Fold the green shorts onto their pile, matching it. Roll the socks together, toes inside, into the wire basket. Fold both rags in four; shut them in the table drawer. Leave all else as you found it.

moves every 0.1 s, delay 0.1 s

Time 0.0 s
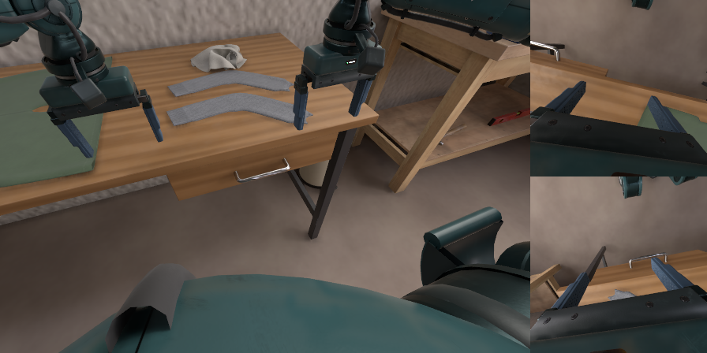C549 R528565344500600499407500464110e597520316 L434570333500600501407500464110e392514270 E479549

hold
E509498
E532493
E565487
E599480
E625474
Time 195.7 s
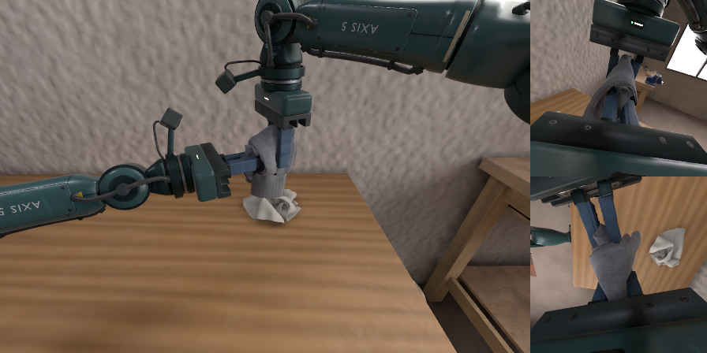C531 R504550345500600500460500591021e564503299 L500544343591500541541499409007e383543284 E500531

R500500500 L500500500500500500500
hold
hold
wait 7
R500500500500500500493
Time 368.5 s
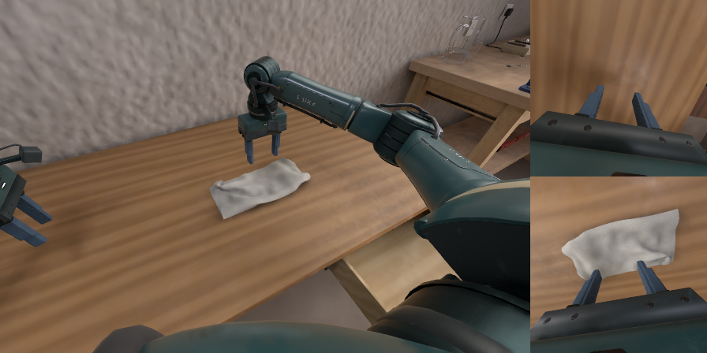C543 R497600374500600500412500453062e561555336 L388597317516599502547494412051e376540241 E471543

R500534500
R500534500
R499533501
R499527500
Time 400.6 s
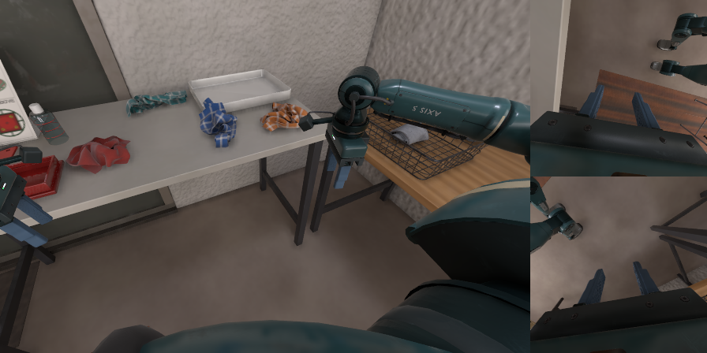C543 R540595352500600500493500600051e604543313 L388598317516599502547494412051e376540241 E471543

B502508533
B502506527
B501505521
B500503515
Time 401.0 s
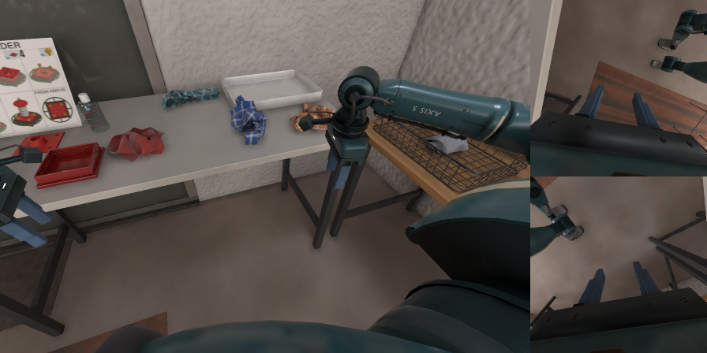C543 R540595352500600500493500600051e605543313 L388598317516599502547494412051e376541241 E471543

B500502508
hold
hold
hold
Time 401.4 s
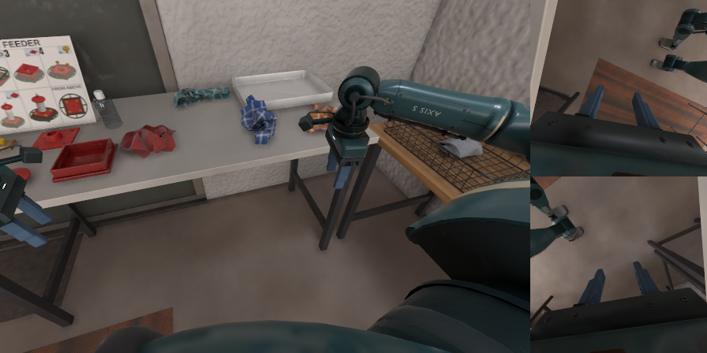C543 R540595352500600500493500600051e604543313 L388597317516599502547494412051e376540241 E471543

hold
E501500
E511498
E531494
E560489
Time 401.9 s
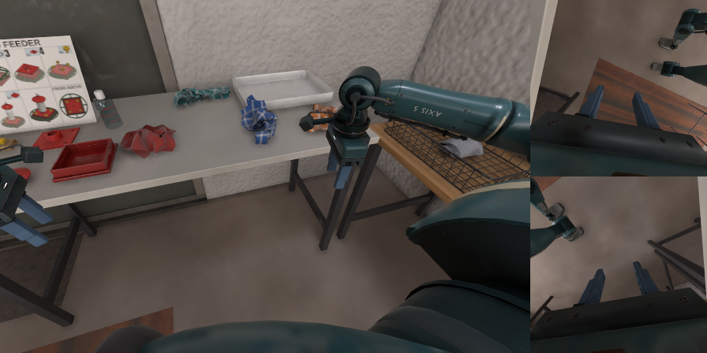C543 R541595351500600500494500600051e605543312 L389598318516599502546494412051e376540242 E472543

E590483
E618478
E641473
E658470
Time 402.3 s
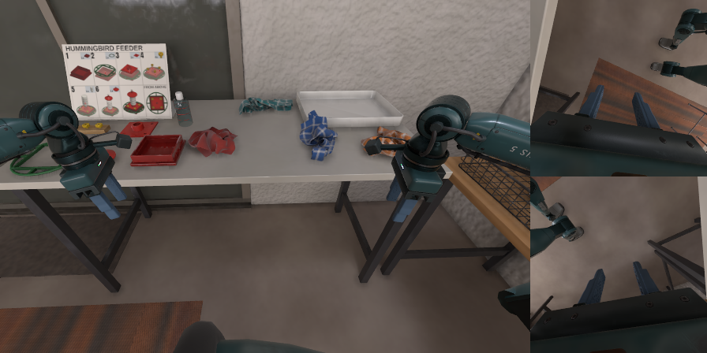C539 R577597331500600500525500597051e625545274 L422599347515599497516494402051e386542279 E490539

E669468
E673467
E669468
E658470
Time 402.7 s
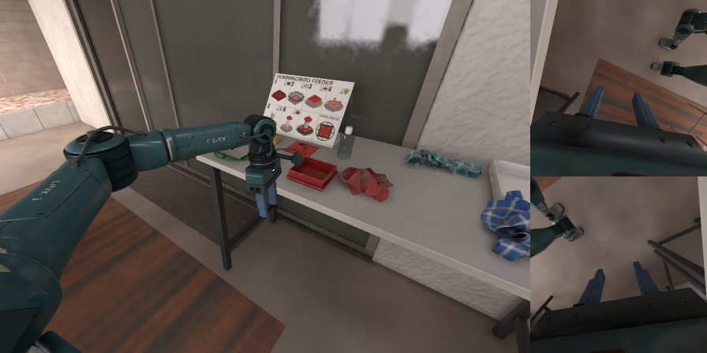C532 R624599256500600500581500559051e625547181 L515602367510599488450494414051e443545338 E530532

E641473
E618478
E590483
E558489
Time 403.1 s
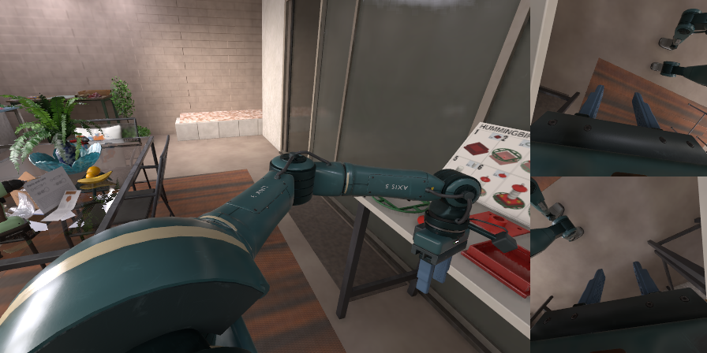C525 R617602176500600500600500500051e573550115 L594604330501599484409494460051e519547348 E566525

hold
hold
hold
hold
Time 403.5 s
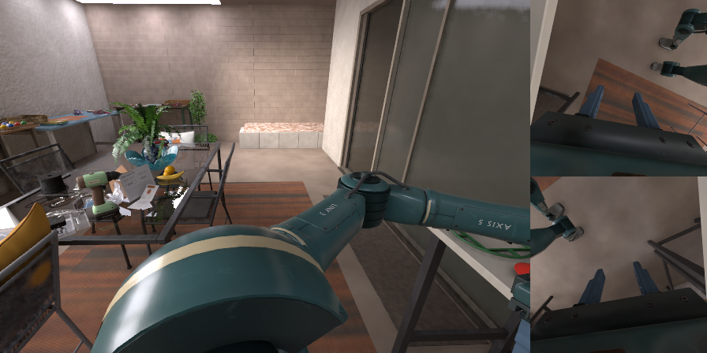C523 R605603153500600500598500480051e550551102 L613605309498599484403494479051e542548341 E577523

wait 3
E492501
E472504
E441509
E408514
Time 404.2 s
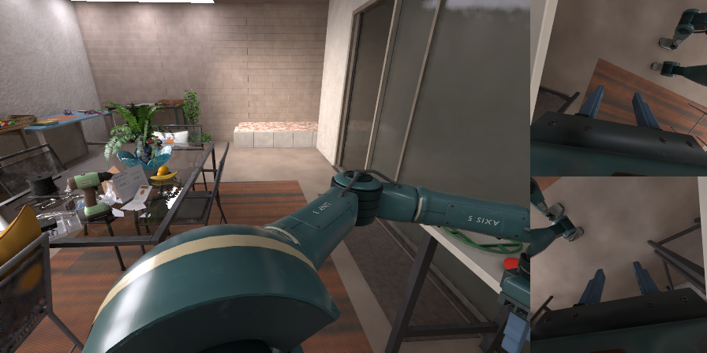C523 R608603159500600500599500485051e556551105 L608605315498599484404494473051e536548344 E574523

E379518
E357521
E345523
E343523
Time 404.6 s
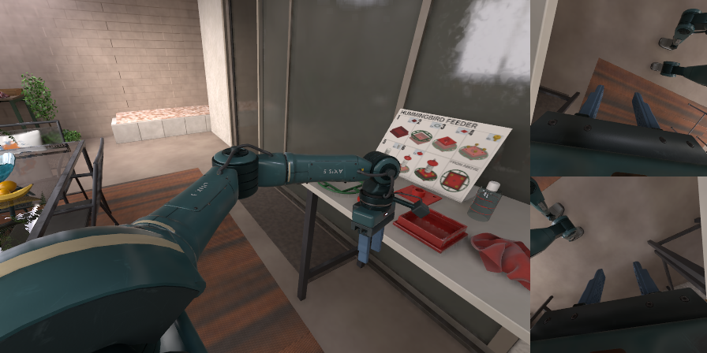C527 R627601221500600500594500535051e608549148 L552603357506599485429494430051e475546348 E545528

E352522
E371519
E399515
E434510
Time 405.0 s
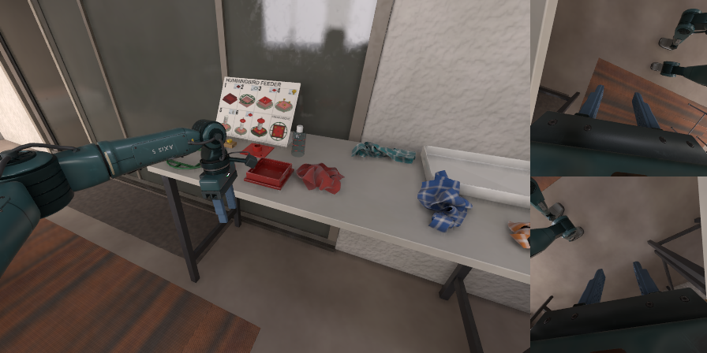C533 R607599297500600500557500582051e633547227 L467601365513599492482494402051e410544313 E510533

hold
hold
hold
hold
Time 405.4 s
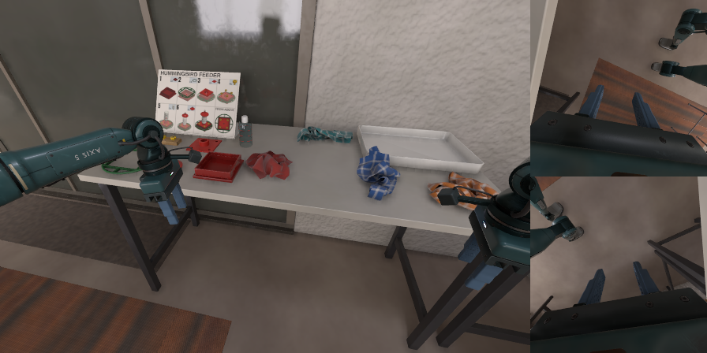C534 R594598315500600500542500591051e631546249 L444601358515599494499494400051e396544297 E500534

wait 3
B503502496
B511506486
B523512471
B534518457
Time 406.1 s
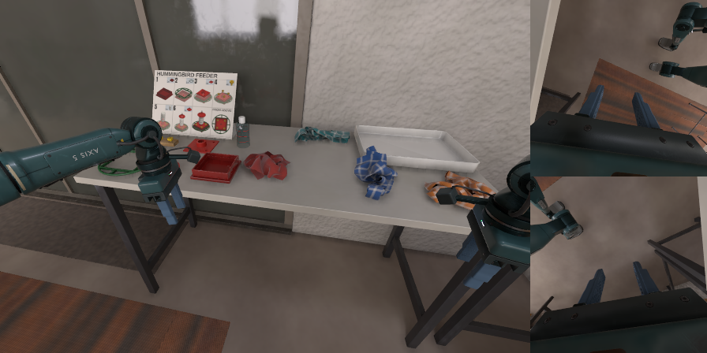C534 R594598315500600500542500591051e631546250 L444600358515599494499494400051e396544297 E500534

B544523446
B551527437
B556529430
B558529427
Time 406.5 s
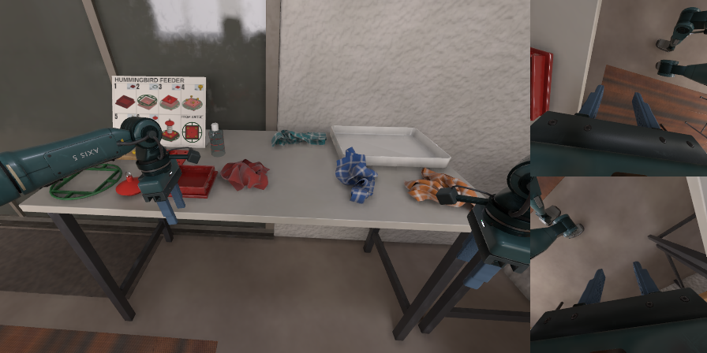C534 R594598315500600500542500591051e631546250 L444601358515599494499494400051e396544297 E500534

B559529427
B556528431
B550525437
B542522446
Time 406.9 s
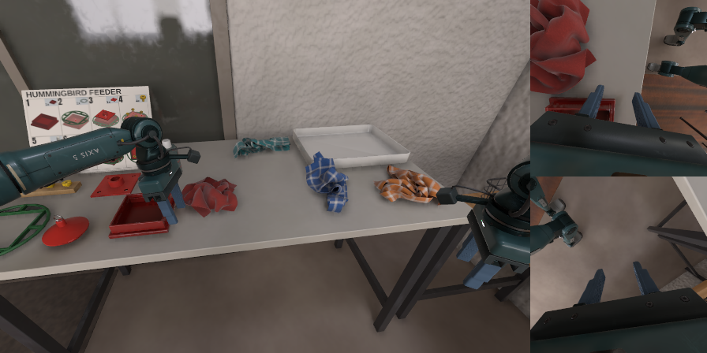C534 R594598315500600500542500591051e631546250 L444601358515599494499494400051e396544297 E500534

B533517457
B523512471
B512506486
hold
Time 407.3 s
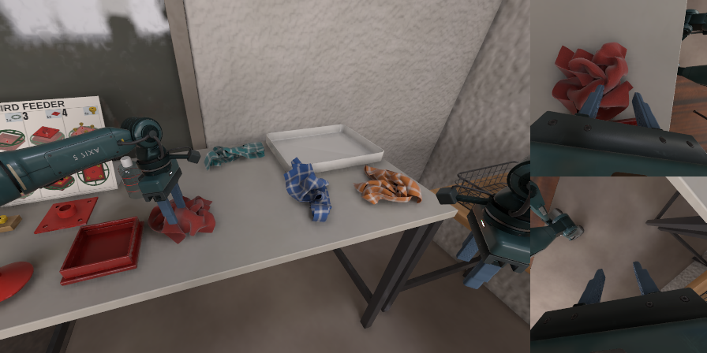C534 R594598315500600500542500591051e631546249 L444601358515599494499494400051e397544296 E500534

hold
hold
hold
hold
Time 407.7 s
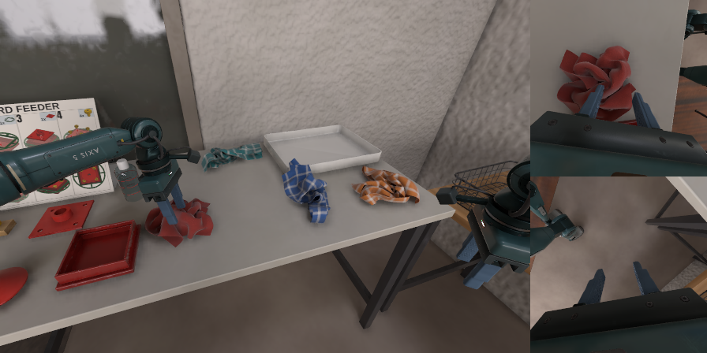C534 R594598315500600500542500591051e631546250 L444601358515599494499494400051e396544297 E500534

hold
L501498504501504501497
L503496508501508501495
L505495513502513502500
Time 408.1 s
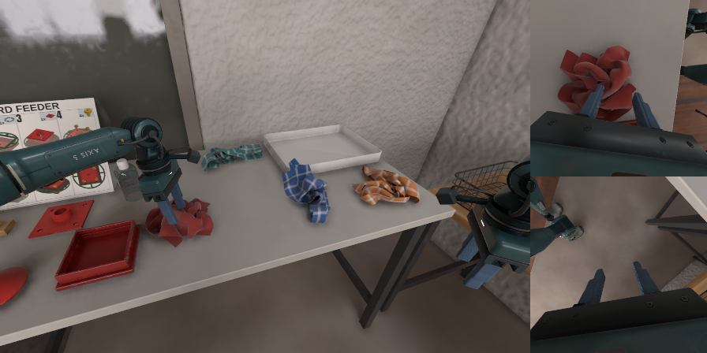C534 R594598315500600500542500591051e631546250 L444600358514599494497495400048e397544297 E500534

L507494516502517502500
L507494518503518503500
L507495518503519503495
L506497517503519503500
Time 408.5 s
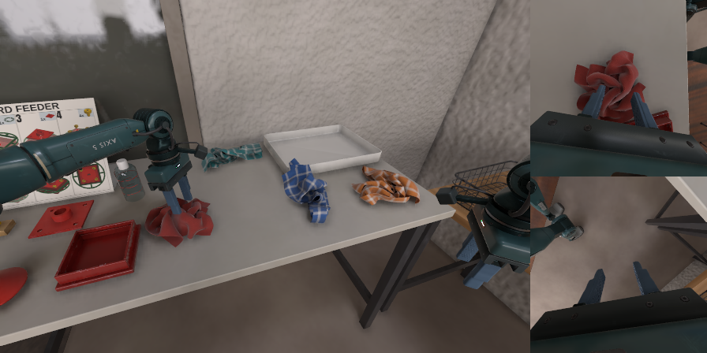C534 R594598315500600500542500591051e631546250 L447598364510599494475497403046e404542302 E500534

L506498516503518503500
L506498516503518503500
L507499515502519502500
L507501515502519501500
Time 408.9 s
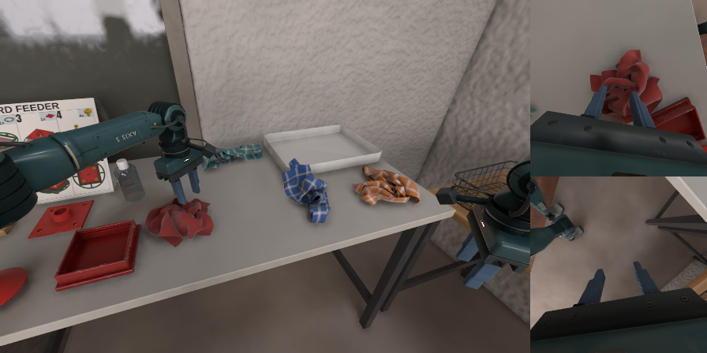C534 R594598315500600500542500591051e631546250 L449597371504600496450499413041e413541306 E500534

L506502514502519501497
L506503514501519501500
L507504514501519501500
L507505513502519500500
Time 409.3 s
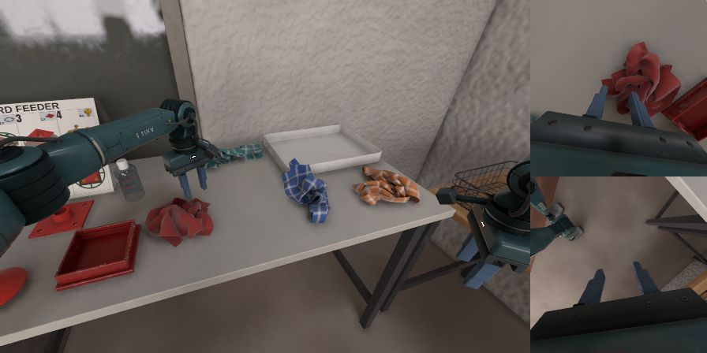C534 R594598315500600500542500591051e631546250 L452598377502600497428500431038e423541309 E500534

L506506513502519500500
L506507513501519501500
L507508512501518501497
L506507510502515501500
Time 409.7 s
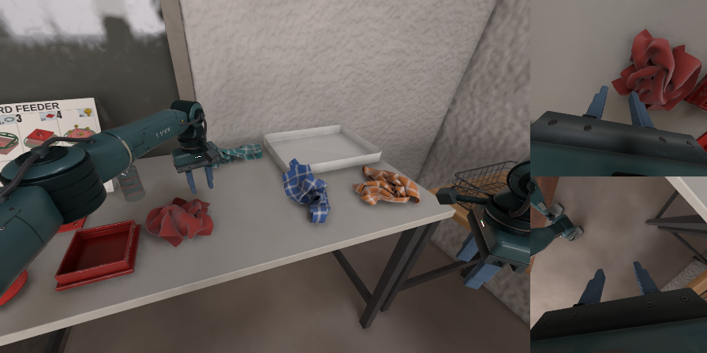C534 R594598315500600500542500591051e631546250 L455600383501600498412500453038e435542311 E500534

L503505507502511500500
L501503503501506500500
L501501501
hold
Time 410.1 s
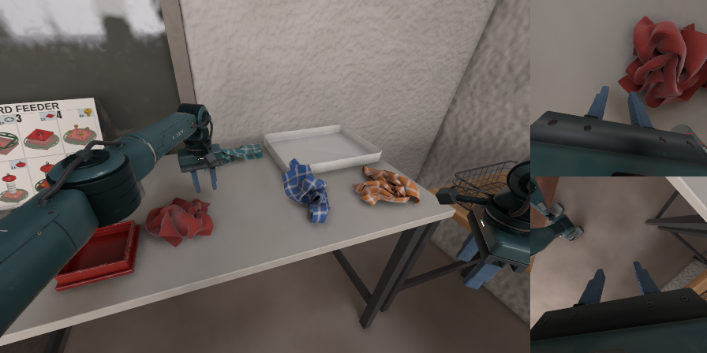C534 R594598315500600500542500591051e631546250 L456602385500600500405500468035e444544311 E500534

hold
hold
hold
L499504501502500501500
L500509500504500502500
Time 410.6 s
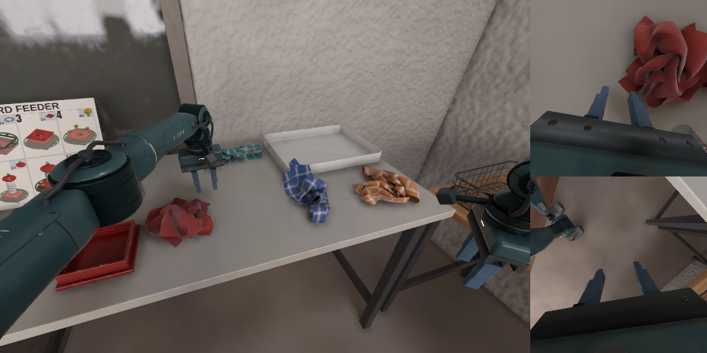C534 R594598315500600500542500591051e631546250 L457602385500600500405500468035e445544311 E500534

L500516498507500503500
L500519497509500503500
L500517497508500502500
L500512499506500501500
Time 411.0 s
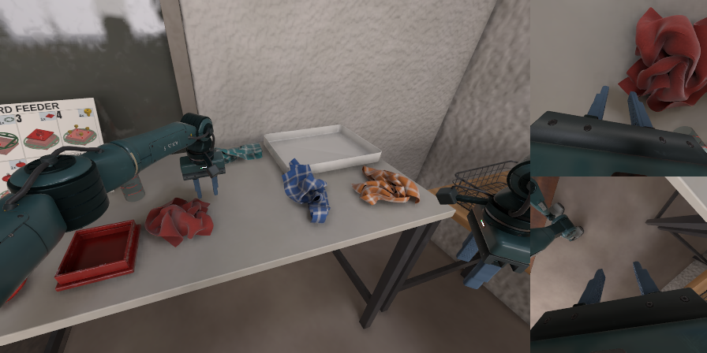C534 R594598315500600500542500591051e631546250 L456608385496599510405499468035e431546310 E500534

L501506500
hold
hold
hold
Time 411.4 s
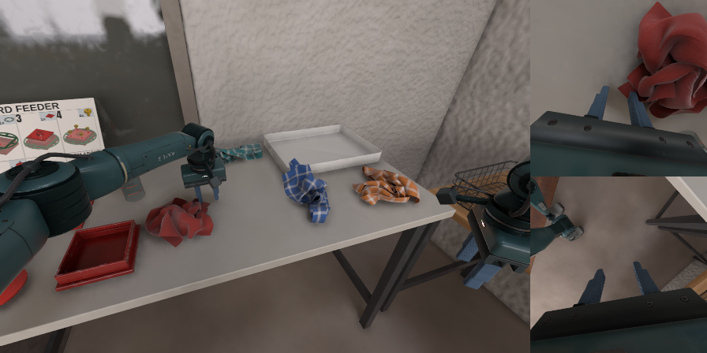C534 R594598315500600500542500591051e631546250 L457611385495599515405500468035e426547309 E500534

L500501500
L500503499
L500505499
L499506500
L499506500500500501500
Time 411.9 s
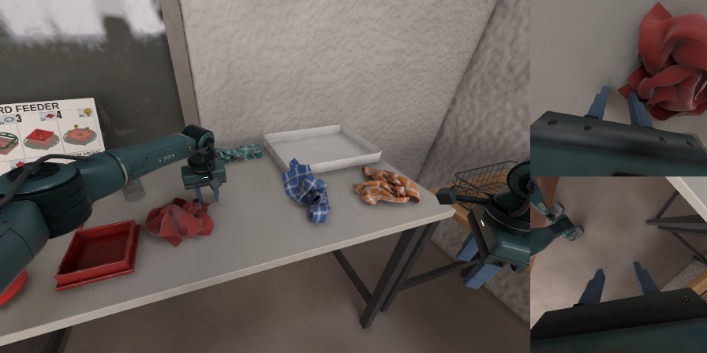C534 R594598315500600500542500591051e631546250 L457612385495599515405500468035e426547309 E500534

L500505500
L501505500
L500505500
L500505500
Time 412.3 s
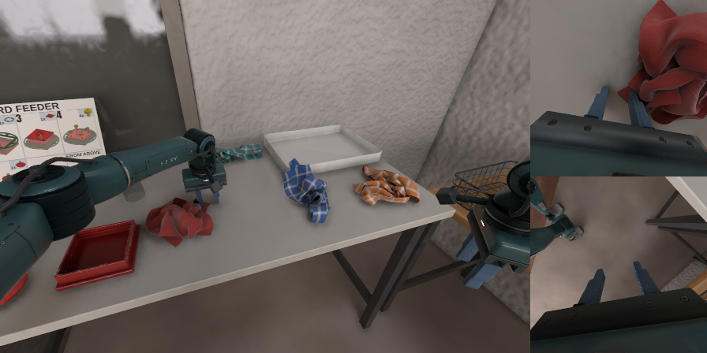C534 R594598315500600500542500591051e631546250 L457615385495599515405499468035e427549309 E500534

L500505500
L500507499
L500500500
hold
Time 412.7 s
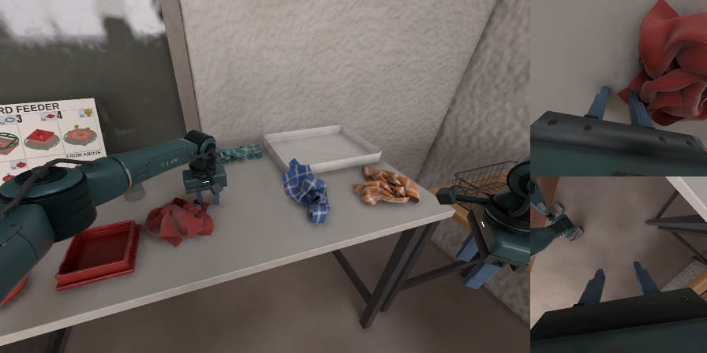C534 R594598315500600500542500591051e631546250 L457615385494599515405499469035e427549310 E500534

hold
hold
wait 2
L500501499
L500502500
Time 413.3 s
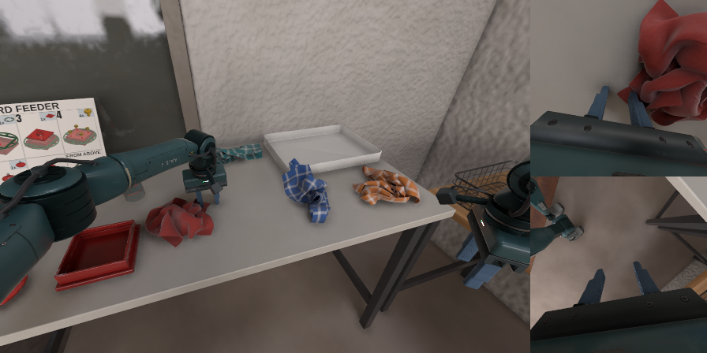C534 R594598315500600500542500591051e631546250 L457615385494599515405499469035e427549309 E500534

hold
L500503500
L500503500500500500490
hold
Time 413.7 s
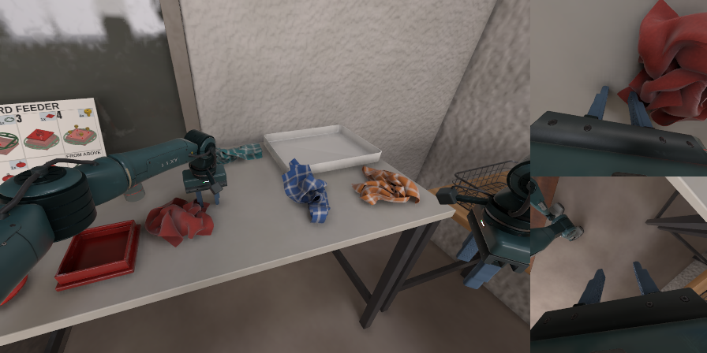C534 R594598315500600500542500591051e631546250 L457615385494599515405499469035e427549309 E500534

hold
L500503500
L500503500500500499492
hold
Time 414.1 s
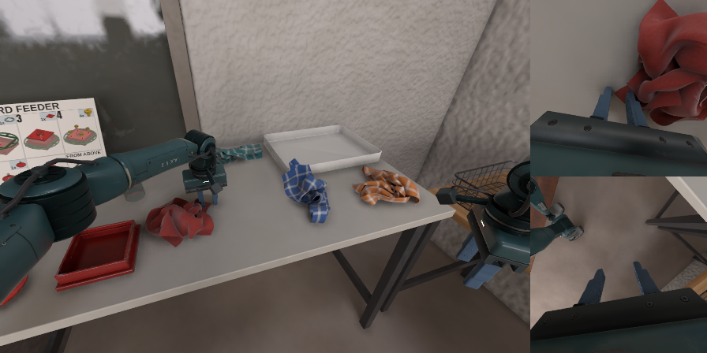C534 R594598315500600500542500591051e631546250 L456615385494599515405499468025e427549309 E500534

hold
L501504500500500500500
L501504500500500500492
hold
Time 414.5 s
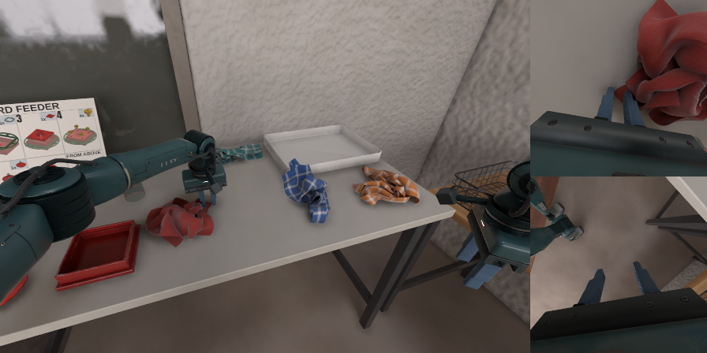C534 R594598315500600500542500591051e631546250 L456615385494599515405500468013e427549309 E500534

L500504500500500500497
hold
L500503500500500500495
hold
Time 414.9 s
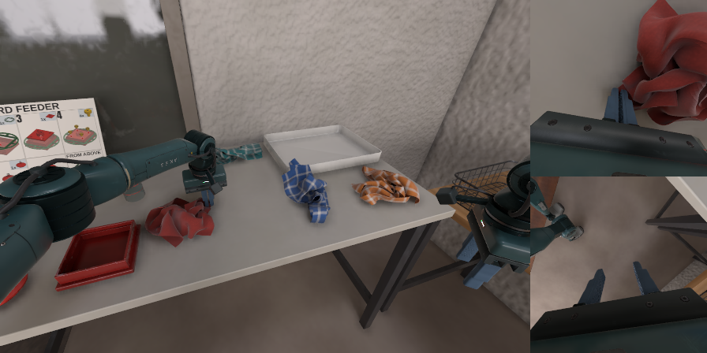C534 R594598315500600500542500591051e631546250 L457615385494599515405500468000e427549309 E500534

L500504500
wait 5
L500501500
L501498500499500500521
L503493501
L505489502500500499534
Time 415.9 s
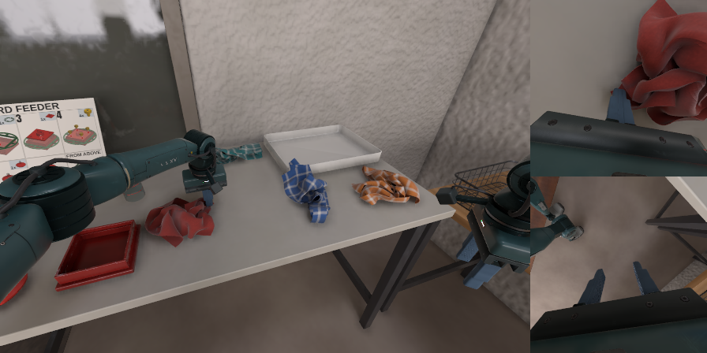C534 R594598315500600500542500591051e631546250 L457615385494599515405499468000e427549309 E500534

L505490503
L503494502
L502497501
hold
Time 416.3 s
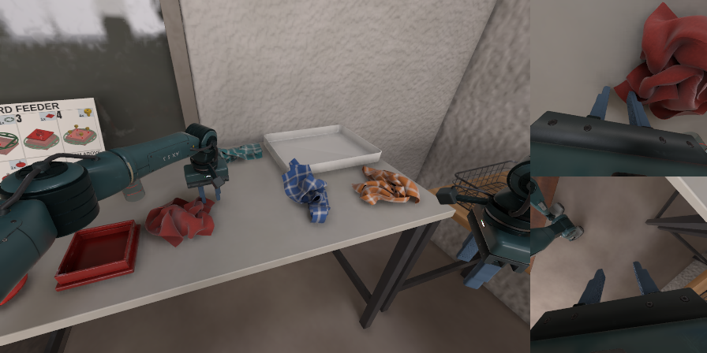C534 R594598315500600500542500591051e631546250 L458611385495599515405500468034e429547310 E500534

hold
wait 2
L500500497 B503500500
L500500494 B506500500
L499501492 B509500500
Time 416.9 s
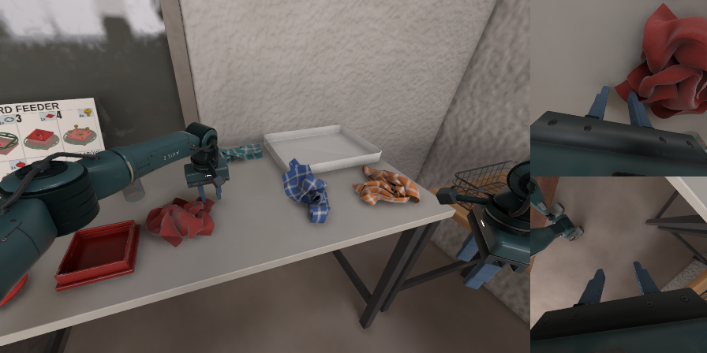C534 R594598315500600500542500591051e631546250 L459611385495599515405500468034e428547310 E500534

L500501490 B511500500
L500500487 B513500500
L500500486 B514500500
L499500485 B515500500
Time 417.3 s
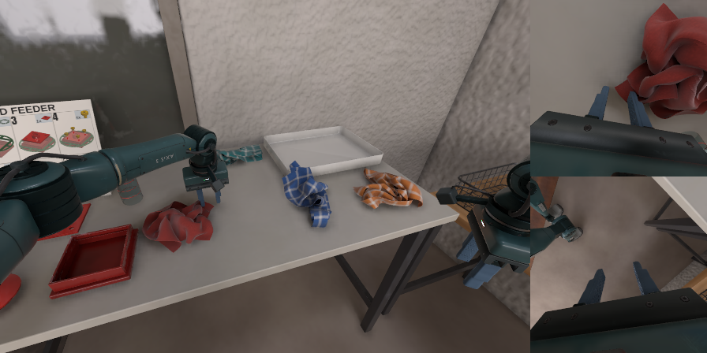C534 R594598315500600500542500591051e631546250 L459611381495599515405500468034e422547309 E500534

L500500485 B515500500
L500500486 B514500500
L500500487 B513500500
L500500488 B511500500
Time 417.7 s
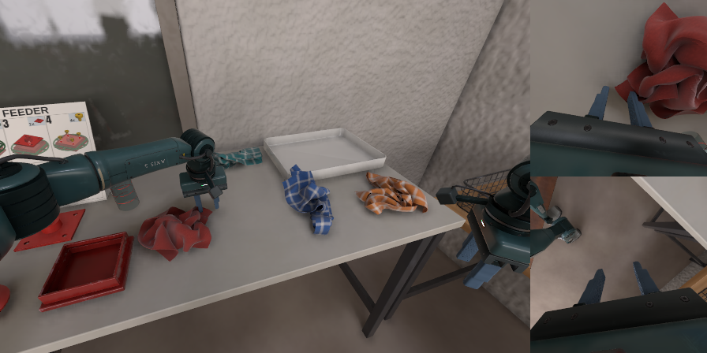C534 R594598315500600500542500591051e631546250 L459611375495599515405500468034e416546307 E500534

L500500491 B509500500
L499500494 B506500501
L500500497 B504500501
hold
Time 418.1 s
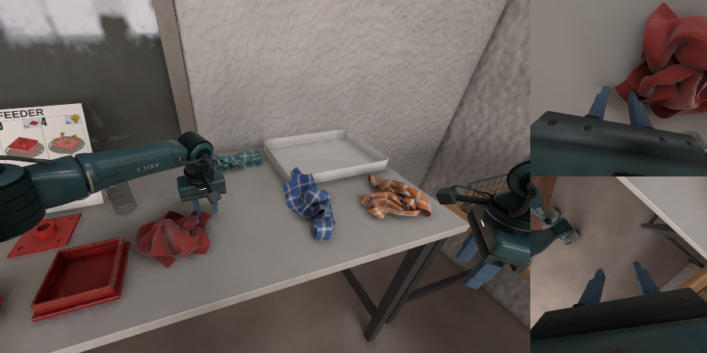C534 R594598315500600500542500591051e631546250 L458611371495599515405500468034e413545305 E500534

hold
hold
L500501500498500499500
L500503500496500499500
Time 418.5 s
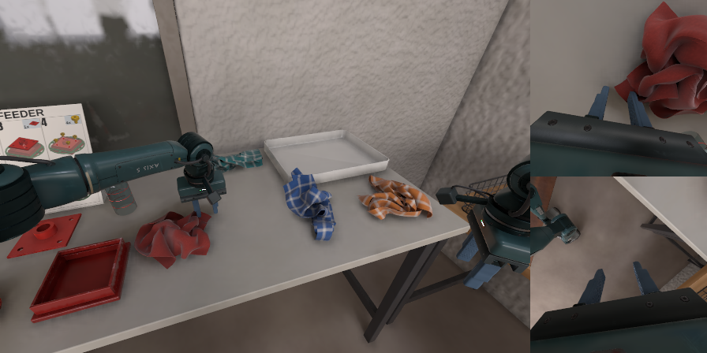C534 R594598315500600500542500591051e631546250 L459611371495599515405500468034e413546306 E500534

L500505500493500498500
L500505500491500497500
L500505500492500497500
L501504500494500498500
